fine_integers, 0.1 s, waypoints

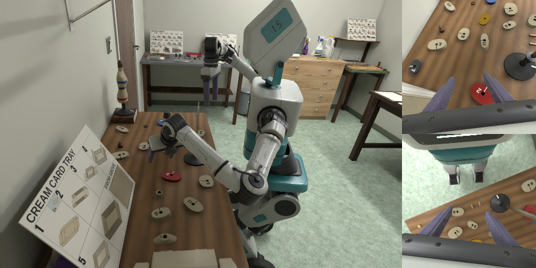R 327 4 235, -9 2 -100, 23 97 0, 88. L 467 331 90, 36 -43 -83, -77 -64 0, 77. Base. Camera 170 1119 667, 15 -86 -48, -98 -21 7
32695,436,23456,-3514,-30313,-135,8800,46748,33096,8999,25270,-11855,7712,7706,0,0,0

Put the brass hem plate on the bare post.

38772,700,19456,-7436,-28471,-747,6616,46786,33082,9014,25155,-12032,7679,7706,1,-1,0
